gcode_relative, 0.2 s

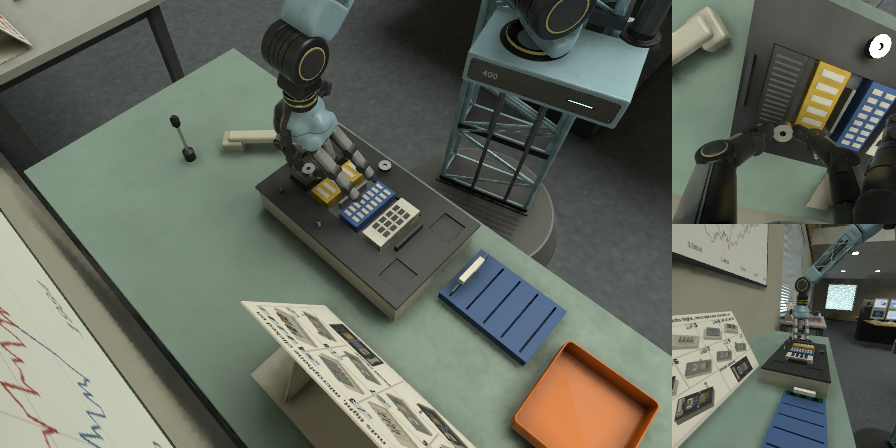R 595 -289 136, 1 1 -100, 0 100 1, 21, tips 0 -25 176, 30 126 155, 0 20 178, -30 126 156. Base. Camera 1115 100 899, -46 -30 -84, -50 87 -3

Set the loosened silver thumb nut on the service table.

G91 G1 X-30.5 Y-27.7 Z-1.1 A0.0 B-0.1 C-23.3 S6.5
